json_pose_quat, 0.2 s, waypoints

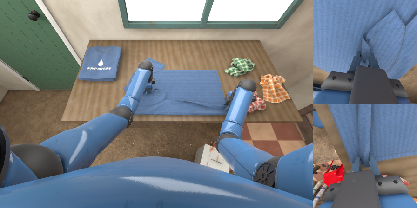R 508 -426 828, 0 0 -100, 100 4 0, 27. L 614 81 828, 0 0 -100, -98 -22 0, 27. Base. Camera 95 3 1605, 47 2 -88, 4 -100 0
{"right": {"position": [0.508, -0.426, 0.828], "rotation": [0.001, -0.692, -0.722, 0.000], "gripper": 0.027}, "left": {"position": [0.614, 0.081, 0.828], "rotation": [0.001, -0.782, 0.624, 0.000], "gripper": 0.027}, "base": [0.000, 0.000, 0.000]}

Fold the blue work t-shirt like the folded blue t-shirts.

{"right": {"position": [0.510, -0.426, 0.828], "rotation": [0.000, -0.692, -0.722, 0.000], "gripper": 0.034}, "left": {"position": [0.616, 0.081, 0.827], "rotation": [0.001, -0.782, 0.623, 0.001], "gripper": 0.033}}
